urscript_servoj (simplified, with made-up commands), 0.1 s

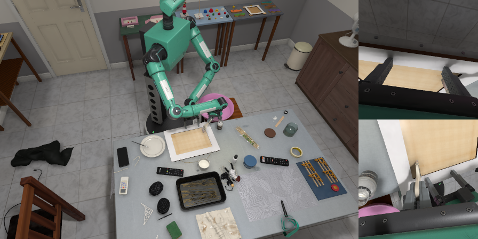R joints 49 28 -71 84 -122 106 97, 532 -194 127, -27 -26 -93, -66 -66 37, 6. L joints 49 -8 -109 76 -158 54 -116, 407 -245 24, 35 -38 -86, 74 68 0, 100. Torso joints 790. Base. Camera 873 -1230 1545, -31 52 -80, 86 51 -1
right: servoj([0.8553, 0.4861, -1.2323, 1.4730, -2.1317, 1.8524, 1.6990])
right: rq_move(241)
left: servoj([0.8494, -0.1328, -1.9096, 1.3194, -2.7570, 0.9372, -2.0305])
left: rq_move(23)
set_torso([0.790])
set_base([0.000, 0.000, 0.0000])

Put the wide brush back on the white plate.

right: servoj([0.8447, 0.4999, -1.2235, 1.4917, -2.1432, 1.8087, 1.6977])
right: rq_move(254)
left: servoj([0.8390, -0.1402, -1.9191, 1.2827, -2.7357, 0.9139, -2.0492])
set_torso([0.788])
